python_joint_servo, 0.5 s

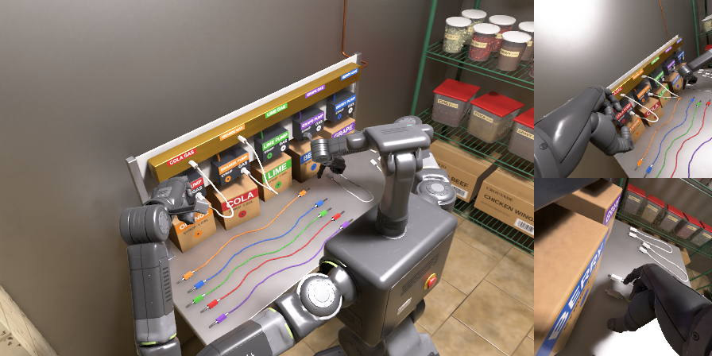R joints 92 47 -109 89 59 -92 149, 534 -380 51, 26 0 -97, -13 -99 -4, 50, tips 15 2 125, 15 91 125, 6 43 74, -10 40 66, -21 39 59. L joints 114 87 -62 110 124 -74 8, 340 309 458, 21 -43 -88, -78 47 -41, 18, tips 17 -24 106, 17 -70 108, 6 -44 74, -10 -40 66, -22 -40 59. Torso joints 310. Base. Camera -322 581 1103, 61 -46 -64, -64 -77 -6
right.servo_j([1.605, 0.826, -1.897, 1.553, 1.024, -1.601, 2.600])
right.gripper.move(0.050)
right.move_thumb(0.015, 0.002, 0.125)
right.move_index(0.015, 0.091, 0.125)
right.move_middle(0.006, 0.043, 0.074)
right.move_ring(-0.010, 0.040, 0.066)
right.move_little(-0.021, 0.039, 0.059)
left.servo_j([1.988, 1.524, -1.078, 1.925, 2.164, -1.285, 0.132])
left.gripper.move(0.018)
left.move_thumb(0.017, -0.024, 0.106)
left.move_index(0.017, -0.070, 0.108)
left.move_middle(0.006, -0.044, 0.074)
left.move_ring(-0.010, -0.040, 0.066)
left.move_little(-0.022, -0.040, 0.059)
torso.move(0.310)
base.move(0.000, 0.000, 0.000)

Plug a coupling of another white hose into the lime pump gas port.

right.servo_j([1.577, 0.899, -1.851, 1.573, 1.070, -1.482, 2.534])
right.gripper.move(0.051)
right.move_thumb(0.015, 0.002, 0.124)
right.move_index(0.015, 0.091, 0.126)
left.move_thumb(0.016, -0.024, 0.106)
